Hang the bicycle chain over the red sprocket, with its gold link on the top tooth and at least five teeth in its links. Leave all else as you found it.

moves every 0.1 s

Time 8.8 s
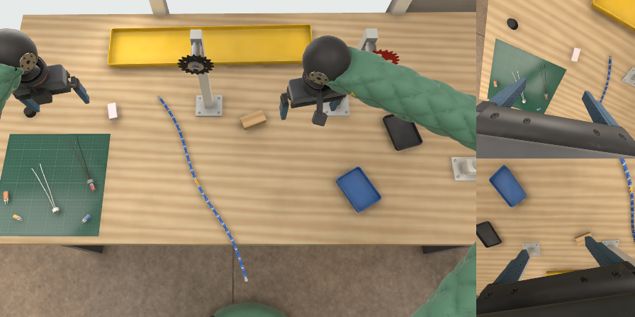C571 R539709350500600500402500481110e650671292 L390711357500600500598500519110e334672244

R500499499 L500499499
B498498500
B493493500
B485485500
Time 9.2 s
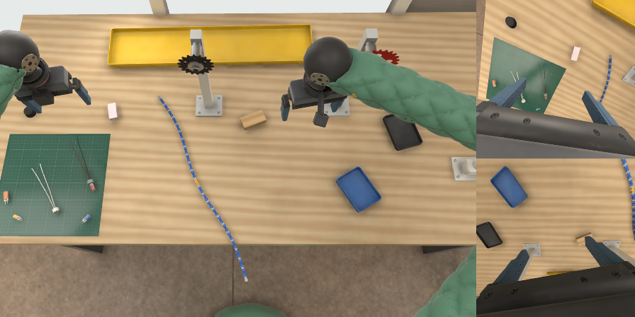C571 R540710349500600500402500481110e652671291 L391712356500600500598500519110e335672243

B478478500
B471471500
R503498498 L503496498 B465465500
B458459500
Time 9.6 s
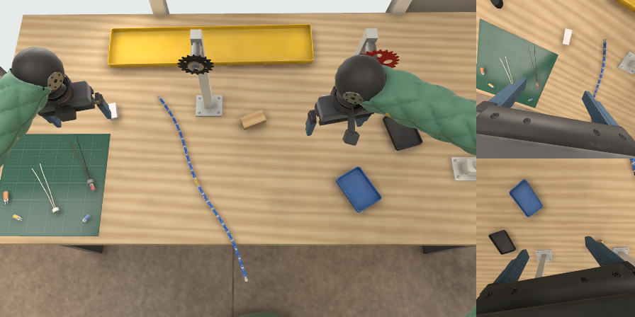C571 R556709338500600500402500481110e666671282 L407711345500600500598500519110e349672234

B455455500
B451451499
B450450500
B449449500
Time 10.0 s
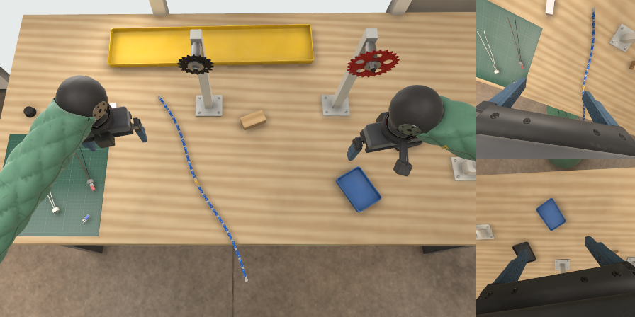C571 R579709323500600500402500481110e688671267 L430711329500600500598500519110e371672218

B449449500
B451451499
B454455499
B460460499
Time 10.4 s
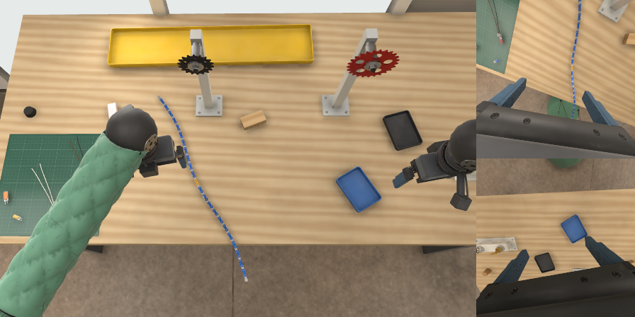C571 R603709307500600500402500481110e711671251 L454711314500600500598500519110e395672203

B465465500
B470470500
B477477500
B485485499
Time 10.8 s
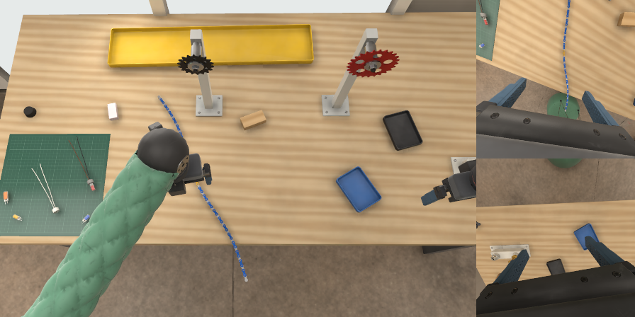C571 R616709298500600500402500481110e726671241 L467711305500600500598500519110e409673193

B492493500
hold
hold
hold
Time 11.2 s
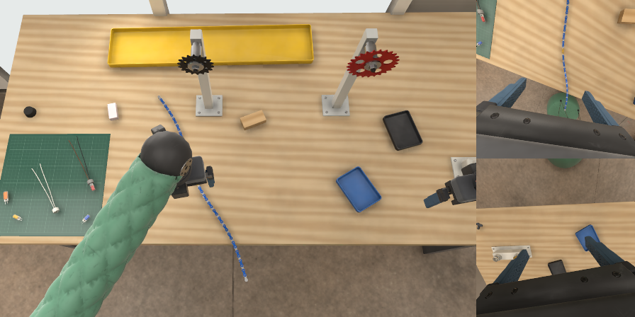C571 R616710297500600500402500481110e728671239 L467712304500600500598500519110e412673191

hold
R491501497500506500460 L501500501500507500460
R478506498500514500460 L498505506500515500460
R462512499500521500460 L496512513500523500460
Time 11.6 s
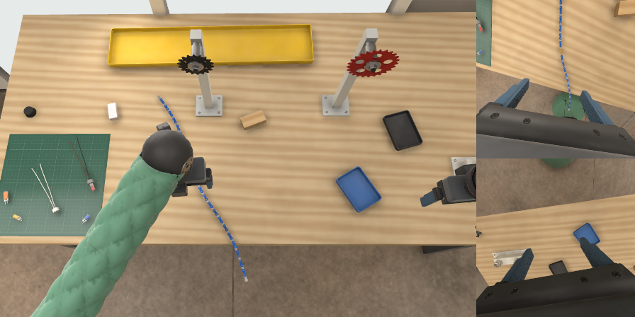C571 R611711297500600500400500494080e725670241 L467713306500600500600500505089e412674192

R452515499500526500460e463491525 L495515517500529500460e508511518
R446516497500529500466e456488527 L496514518500532500460e510510519
R445514496501528500500e454489527 L496513517500531500466e510510519
R447514496501526501500e454493526 L496512517501528500500e510511519
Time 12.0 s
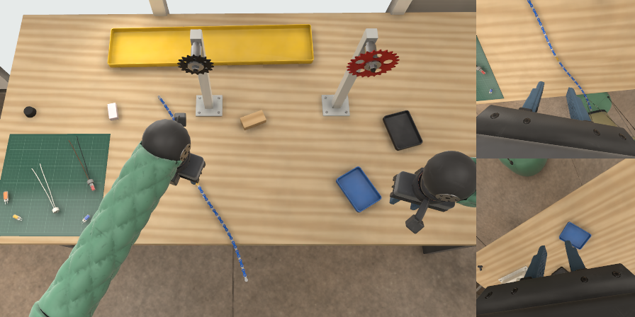C571 R589718296501600500406501533036e710665251 L465720314500600499592500462036e414677197

R447514497501525501500e451494525 L497513518501528500500e510512519
R447515498500525501500e449496524 L497514518501528500500e511513520
R447515498500525500500e448497522 L497513518500527500500e512512521
R446514498500525501500e446498521 L496514518500527501500e513512521
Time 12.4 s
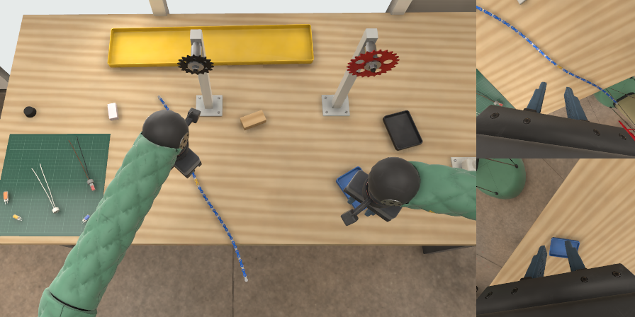C571 R566725296501600499424501565036e690661260 L463726322500600499570499429036e417681203

R448514497501524501500e447499519 L497513518501526501500e513512520
R447514497501524501500e445500517 L498513518501526500500e513512521
R448514497501524500500e444501515 L497513517500526500500e514512521
R447515498500525501500e442503514 L497513518500528500500e516513521
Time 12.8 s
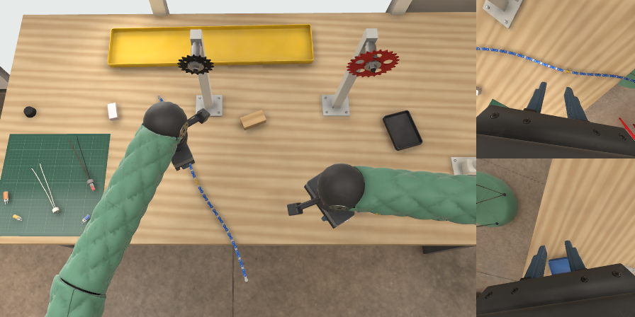C571 R544731295501600500451500587036e669659265 L461733329500600499539499408036e421684208

R447515498500525501500 L497513519501528500500e516514522
R448515498501525501500 L497514519501528501500e516513520
R447515497501526500500 L497513518501528501500
R447515497501528501500 L498514517500530500500
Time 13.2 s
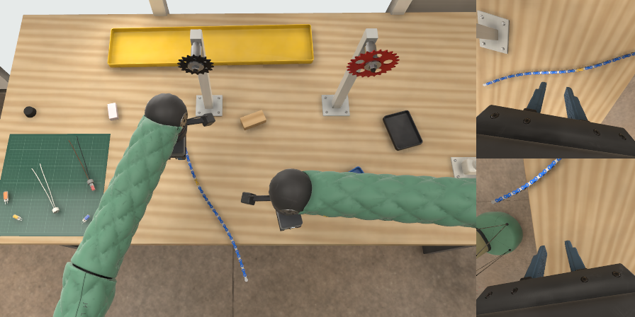C571 R521739295501600500486500599036e646658268 L460739338500600500499500400036e425688214

R448516498501528501500 L497514517500531500500
R450516499501530501500 L498515518501533500500e519514521
R452516498500531501500 L497515517501534501500
R456515498500531501500e446510496 L497513515501535501500
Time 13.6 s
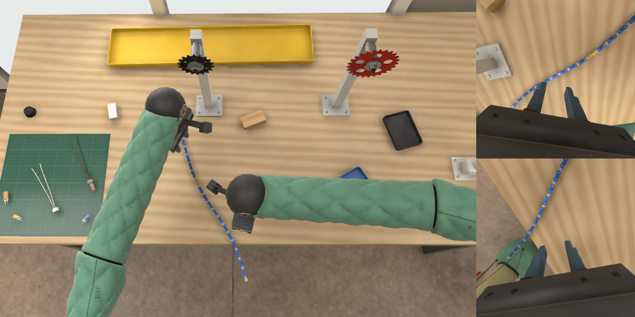C571 R503745294500600500523500597036e624661268 L458745344500600500458500409036e430692220

R461514498501531500500e449511495 L499512513500535500500
R468512498501532500500e457511495 L499512510500535500500
R474512498501531501500e464511495 L500511509501534500500
R483509499501527501500e473509496 L500509506501530500500
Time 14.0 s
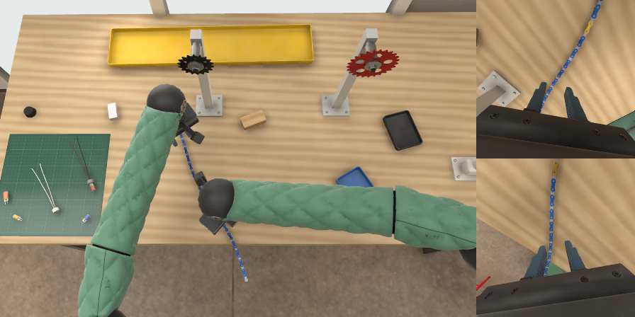C571 R487752294500600500568500574036e608661265 L457752350500600500416500445036e434696224

R490506499500523501500e480509498 L500506503500525501500
R497503499500517500500 L500503501500519501500
R499501499500512500500 L501501500501513500500
R500500499 L501500499501507500500
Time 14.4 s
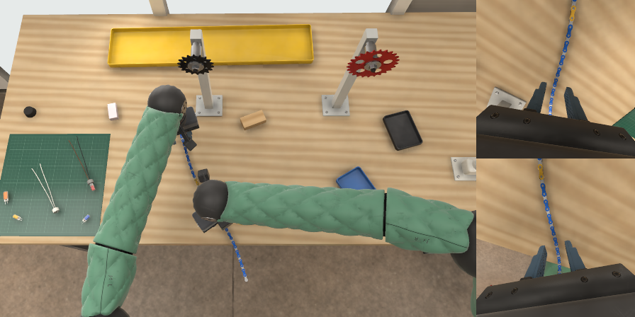C571 R485754294500600500583500556036e603661264 L457754351500600500405500468036e435698225

hold
hold
L502498499500500500500
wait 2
R502498499500501500500 L501497498
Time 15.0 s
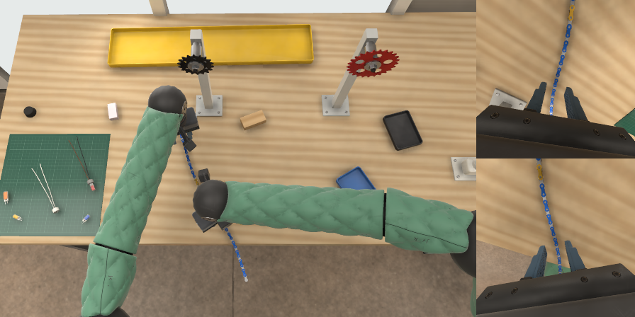C571 R485754294500600500583500556036e603661264 L457754351500600500405500469036e435698225

R503497498 L503496498
L503496498
hold
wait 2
R501499499 L501499499
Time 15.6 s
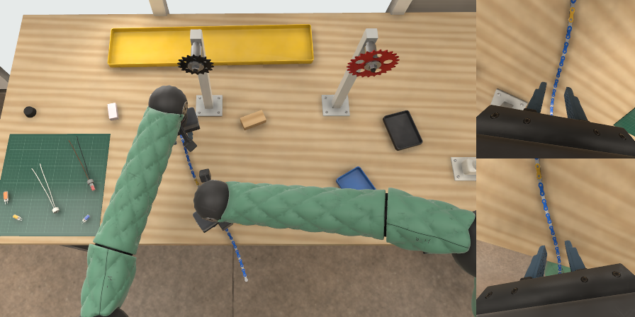C571 R485754294500600500583500556036e604660264 L458754350500600500405500469036e434698225

R501501499 L501501499
R501503499 L501503499
R501504500 L501504499
R501504500501499501500 L500504499
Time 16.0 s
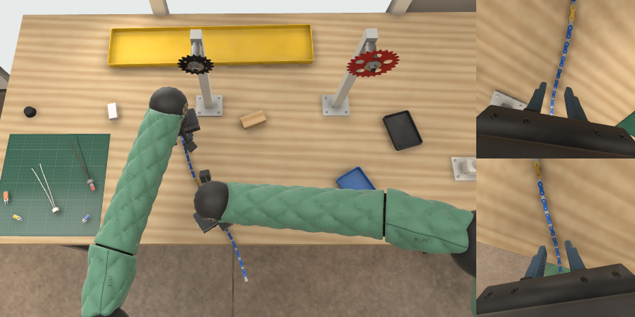C571 R485755294500600500583500556036e603661264 L458755350500600500405500469036e434699225

R501504499 L500503498500499500500
R502504499 L500503498
R501504499 L500504499
R501503500 L500504499
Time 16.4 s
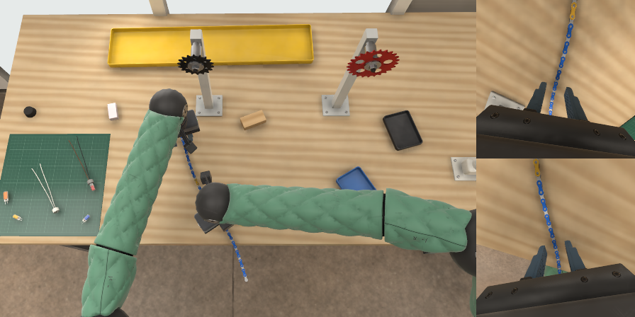C571 R485758294500600501583500556036e604662265 L457758350500600500405500468036e434700224

R501503499 L501504499
R501503499500499500500 L501503499
R501504499 L501503499
R501504500500500500500 L501503499
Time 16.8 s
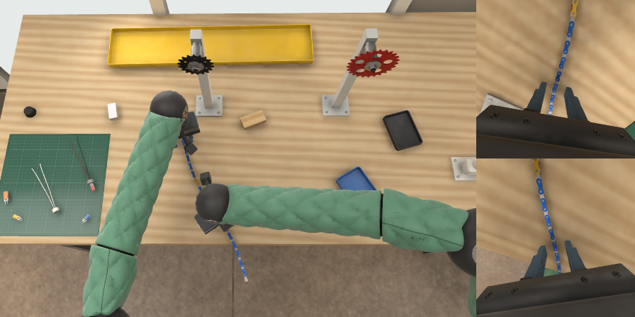C571 R485760294500600501582500557036e603663265 L457760350500600500405500468036e434701225

R501504499 L501504499
R501503499 L501503499
R501503499 L501502499e509506508
R501502499 L501502499e510504510
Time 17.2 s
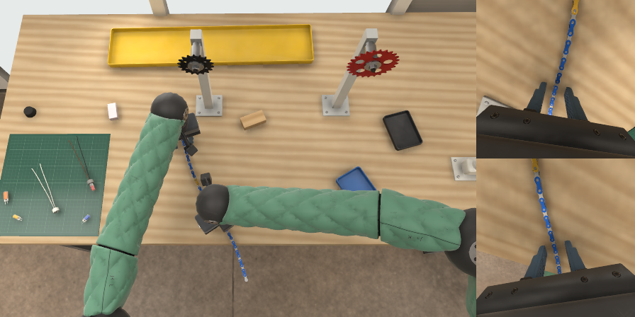C571 R485762294500600500582500557036e603664265 L457762350500600500405500468036e434702225

R501502499 L501501499
R502498499 L502498499
hold
hold
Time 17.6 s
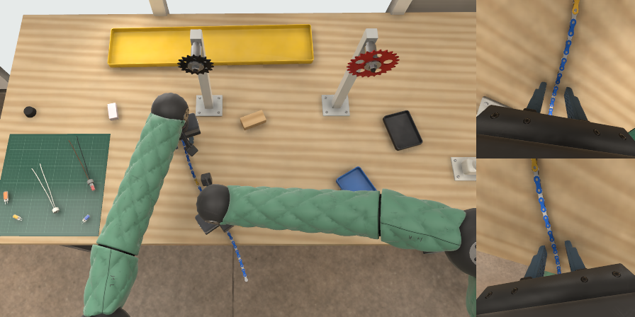C571 R486762294500600500582500557036e603665265 L457762350500600500405500468036e434701225

L501498498
hold
hold
R501498499500500500464 L502498499500500500464
hold
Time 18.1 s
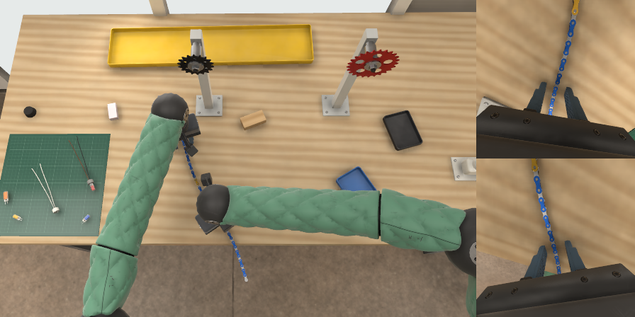C571 R486762294500600500582500557036e603665265 L457762350500600500405500468036e434701224

hold
hold
hold
hold
hold
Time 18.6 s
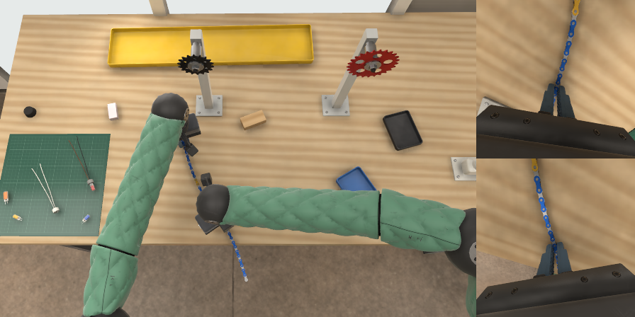C571 R486762294500600500582500557008e603665265 L457762350500600500405500468008e434701225

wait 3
R501499500 L500498499
hold
hold
R500499499
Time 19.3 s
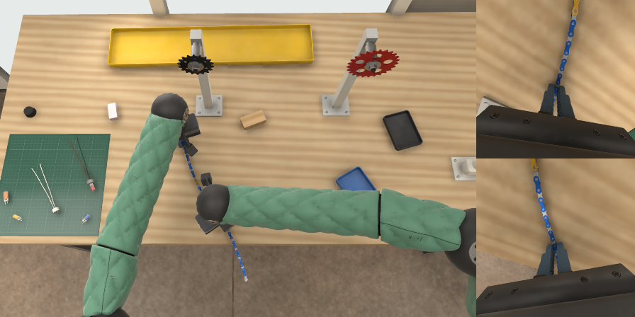C571 R486762294500600500582500557008e603665265 L457762350500600500405500468008e434701225

hold
hold
hold
R502491499 L501491499
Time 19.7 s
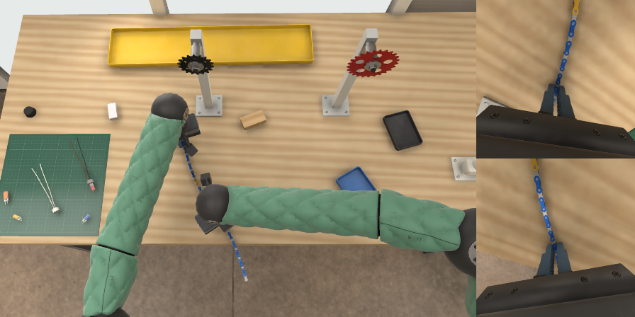C571 R485762294500600500582500557008e603665265 L457762350500600500405500468008e434701225

R503483499500499500500 L500483497500499500500
R506473496500496500500 L499472492500496500500
R511467493500493500500 L498466486500493500500
R518460496500489501500 L497459482500488500500
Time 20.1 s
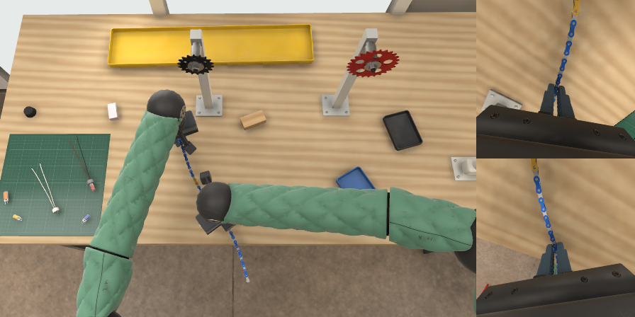C571 R487755293500600500580500560008e606660265 L456755348500600500407500464008e431698222

R524456501500486501500 L496456481500484500500
R528454504500484500500 L497455481500481500500e496484495
R528455506500484500500 L500455482500481500500e497482493
R529454508501484499500 L503454482501481499500
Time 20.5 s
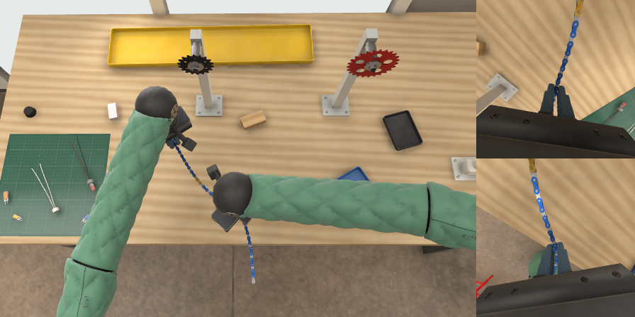C571 R498736294500600501564500577008e619653264 L455736340500600500419500441008e427689216

R530455509502485498500e520488497 L505455482502481498500
R529458510505486497500 L508457484505482496500
R529460511507488496500 L510459485507484495500
R528462512509488495500 L512462487509485494500e490494487
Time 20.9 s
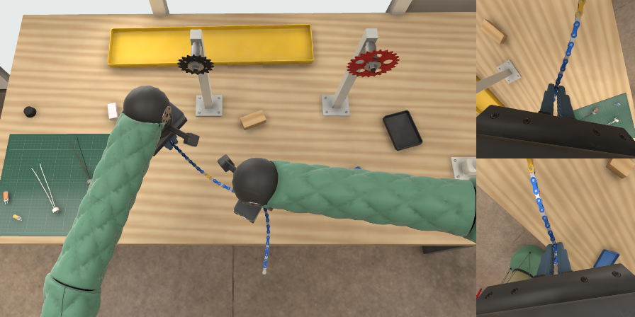C571 R509718298504600507547492588008e629644261 L457718333504600507437508423008e421683209

R527464513510489494500 L513465489510485494500e490495486
R526467513512490494500 L514468490511486494500e490497487
R525470512513491494500 L514470491512488494500e489499485
R524472513514491495500 L515472492513488494500
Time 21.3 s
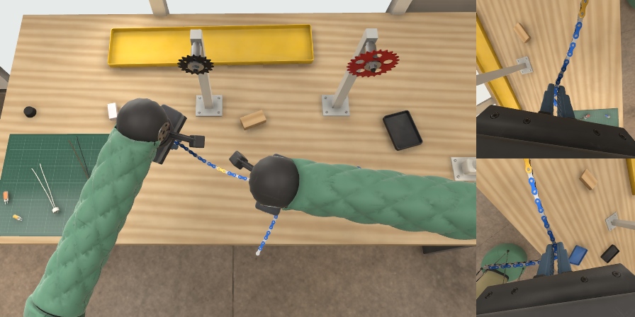C571 R520705304510597524532474591008e636634255 L463705329510597523455525414008e415680200

R524472514514491495500 L517472492514488494500
R525472515514491496500 L519472493514488495500
R526472516514491497500 L519472494514488495500
R526473516515491497500e518488490 L520473494514488496500
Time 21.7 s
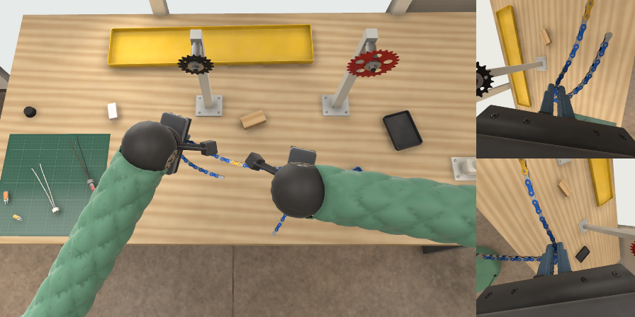C571 R530694311511589544518454587008e645627250 L470694327511589544473545415008e411679193

R525474517515490497500e519490490 L521475495514489496500
R525474517515490498500e522492492 L522474495515489497500
R526475518515491499500e525496494 L522475496515489497500
R527476519515492500500e526498494 L525475498515490497500
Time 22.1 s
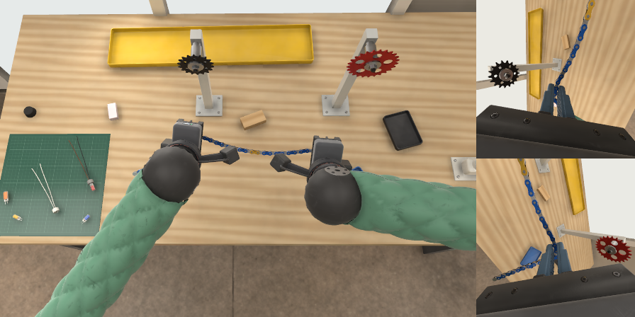C571 R540684318506577564505436577008e657621244 L478684325506577563489563423008e409677189

R529476519516493500500 L527475500516491498500
R530475518517494500500 L530474504517493498500e506495507
R532474517518497500500 L533473507518495498500
R532476515519499500500 L532475510518498499500
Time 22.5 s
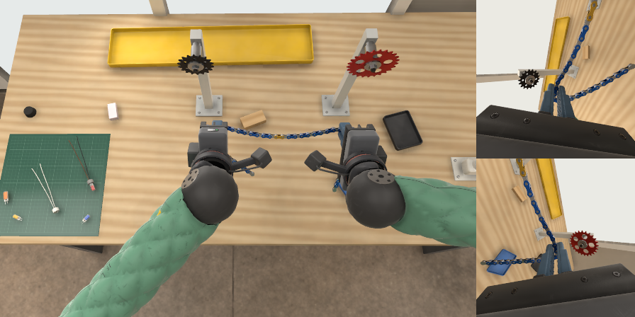C571 R552675326499560580499420560008e670620239 L490674327500560580499580440008e411674190

R534476515519500500500 L533477514519500499500
R535477517519501500500e520501494 L534478516520500500500
R534479517519501501500e519503496 L534479517520500500500
R534481517519501501500e519507499 L534480517520500500500
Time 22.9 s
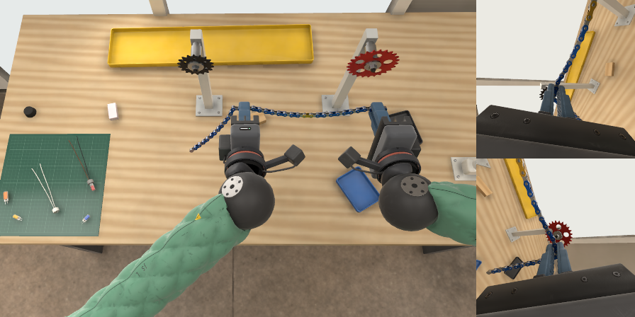C571 R565666333499536593500407536008e681619235 L503666334499536593500593464008e415675198

R535482519519501500500e520512502 L535481519519501500500
R538482523519501500500e520515504 L538482523519501500500
R541482527518501500500e523518505 L541482527518500500500
R543484530515501500500e523519505 L543484530515500500500
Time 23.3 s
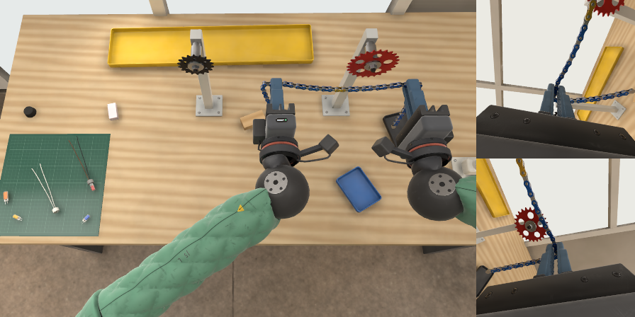C571 R578659341499513599500401513008e692624233 L516660342499514599500599486008e424678210

R542487532511501500500 L542485532511500500500
R537490531506501500500e522530513 L536489531506501500500e536503535
R531492530e518531516 L530493529e535500530
R523495527e509523514 L522495526e529500524
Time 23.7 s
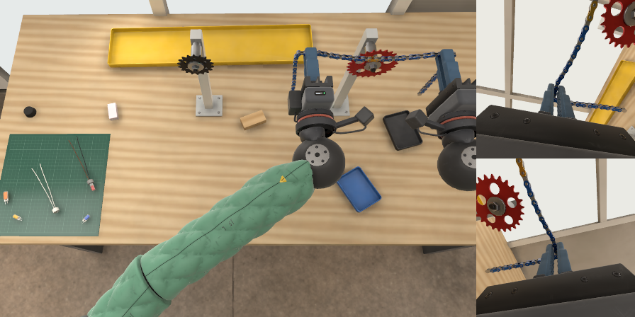C571 R596655356499501600500400501008e703634235 L534655357499501600500600499008e438678223

R516496523e500513510 L515498522
R509498517e495508510 L508498517
R505498512e493506510 L504499512
R502498506e493505509 L501498506
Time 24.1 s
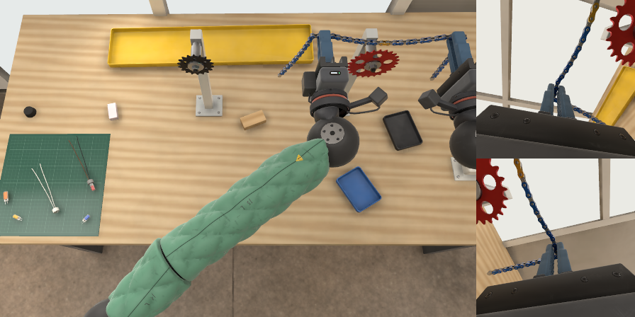C571 R601655365499500600500400500008e705636237 L539655365500500600500600500008e445678229

Re493504507 L499499501
hold
hold
hold
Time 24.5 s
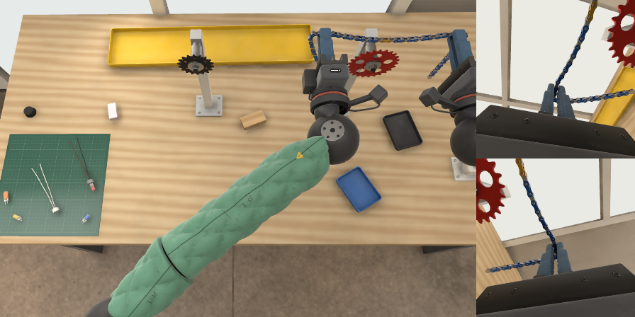C571 R602655365499500600500400500008e705637237 L539655366500501600500600499008e446678229

hold
R498498499 L498499498
R497498499 L496499498
hold
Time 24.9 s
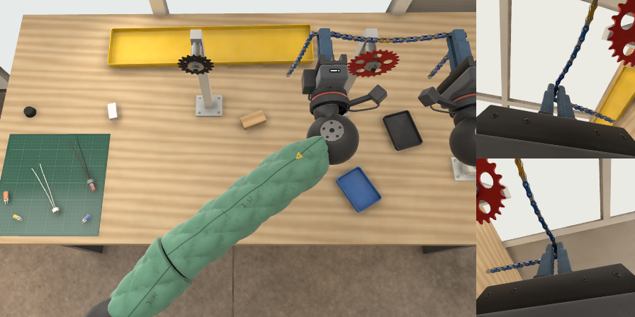C571 R601655365499500600500400500008e704637237 L539655366500501600500600499008e446678229

hold
hold
hold
hold
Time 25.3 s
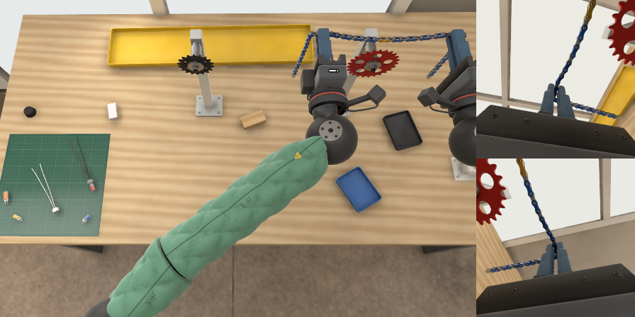C571 R601655365499500600500400500008e704637237 L539655366500501600500600499008e445678229

hold
hold
hold
hold
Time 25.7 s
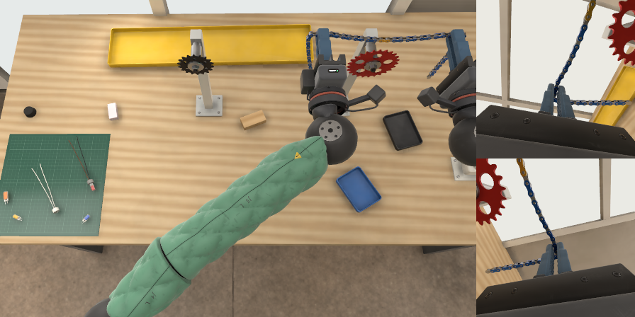C571 R601655365499500600500400500008e704637237 L538655366500501600500600499008e445678229

hold
hold
hold
hold
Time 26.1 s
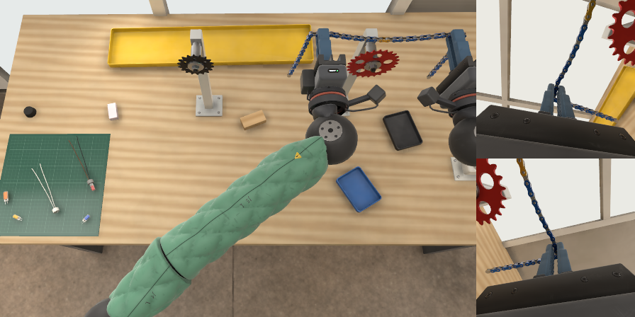C571 R601655365499500600500400500008e704637237 L538655366500501600500600499008e445678229

hold
hold
hold
R500501499 L500501497
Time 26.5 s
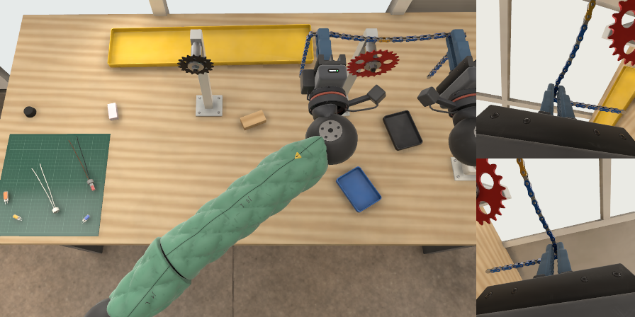C571 R601655365499500600500400500008e704637237 L538655366500501600500600499008e445678229

R501505498501502500500 L501505496501500500500
R501510498 L502511496
R500514499 L502515497
R500517499500501499500e494509511 L500517497
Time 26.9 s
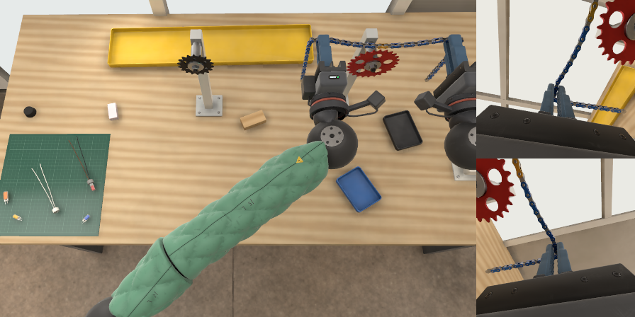C571 R601659365500500600501400500008e705639239 L539660365499500600500600500008e445681229

R500517499e493508511 L500517498
R500516499500501502500e494510512 L499517498500501498500
R499516499500501504500e495514513 L499516498500502496500
R499514500500501506500e496515513 L499513498500502494500
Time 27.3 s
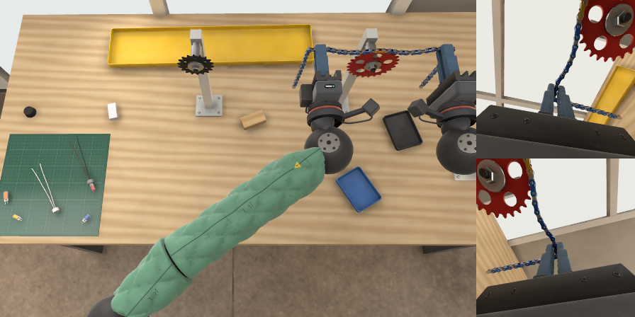C571 R601667365501500600503400500008e705642241 L539667365500500600503600500008e444686230

R499509499500501507500e496513511 L500510498501501493500
R500504499501501506500e496509509 L500504498501501495500
hold
R499497499
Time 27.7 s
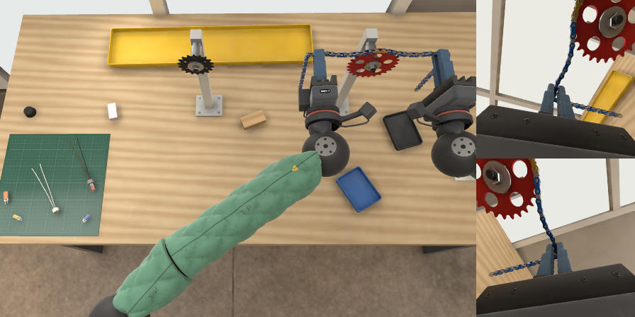C571 R602670365501499600510401499008e706645242 L539670365500500600509600500008e443690230

hold
hold
hold
R498501499499500503500 L500501498500500496500
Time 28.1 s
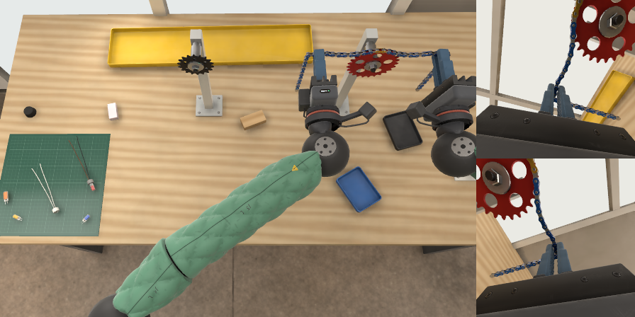C571 R601670365501499600510401499008e706645242 L539670365500500600509600500008e443690230

R497505499499500507500 L501505499499501492500
R496510499499500511500 L502510499500501488500
R495513499500500515500 L503513499500501484500e505525507
R495515500501500518500 L504516499500500482500
